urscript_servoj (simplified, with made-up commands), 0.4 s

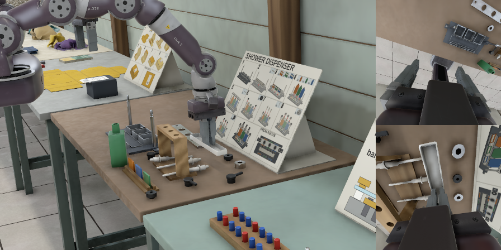R joints 5 69 10 61 0 40 -102, 573 -236 73, 1 0 -100, 99 11 1, 8. L joints 15 0 18 126 1 36 -1, 324 257 308, 1 -1 -100, 26 -97 1, 94. Torso joints 807. Base. Camera 63 -1848 615, 26 92 -28, 95 -29 -7
right: servoj([0.0942, 1.2059, 0.1709, 1.0661, 0.0065, 0.6914, -1.7761])
right: rq_move(232)
left: servoj([0.2644, -0.0037, 0.3123, 2.1995, 0.0188, 0.6256, -0.0204])
left: rq_move(0)
set_torso([0.807])
set_base([0.000, 0.000, 0.0000])

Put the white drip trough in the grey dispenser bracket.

right: servoj([0.0344, 0.9292, 0.1940, 1.2689, 0.0056, 0.7486, -1.7159])
right: rq_move(206)
left: servoj([0.4007, 0.0508, 0.3192, 2.1498, 0.0031, 0.6196, -0.0013])
